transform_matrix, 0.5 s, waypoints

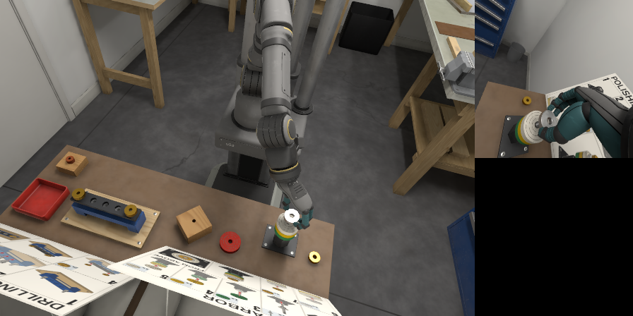R 457 184 147, 0 0 -100, 65 76 0, 30, tips 13 17 105, 20 59 105, 5 60 105. Base. Camera 826 100 740, -63 -11 -77, -27 96 9
matrix: -0.759 0.651 -0.003 0.457 0.651 0.759 -0.002 0.184 0.001 -0.004 -1.000 0.147; gripper: 0.030; thumb: 0.013 0.017 0.105; index: 0.020 0.059 0.105; middle: 0.005 0.060 0.105
base: 0.000 0.000 0.000

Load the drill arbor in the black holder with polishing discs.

matrix: -0.765 0.644 -0.002 0.457 0.644 0.765 -0.003 0.185 0.000 -0.004 -1.000 0.145; gripper: 0.015; thumb: 0.013 0.024 0.103; index: 0.020 0.057 0.105; middle: 0.005 0.056 0.104
